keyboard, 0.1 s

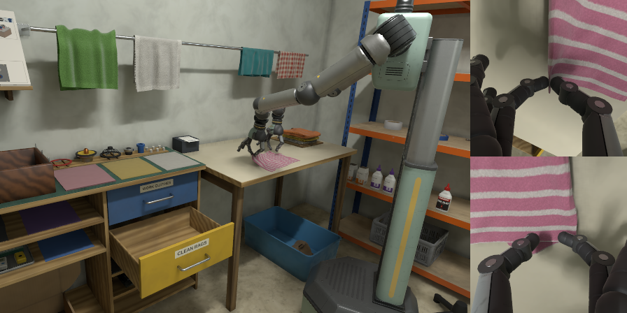R 261 483 1812, -3 100 -5, -82 0 58, 22, tips 0 -21 145, 23 101 130, 0 19 147, -23 101 131. L 125 459 1598, -11 98 19, 87 19 -46, 0, tips 0 11 144, 23 -78 145, 0 -7 145, -23 -78 145. Base. Camera 1286, 2 29 96, 100 -6 0

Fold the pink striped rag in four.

R> a1 f4 x1 L> x1
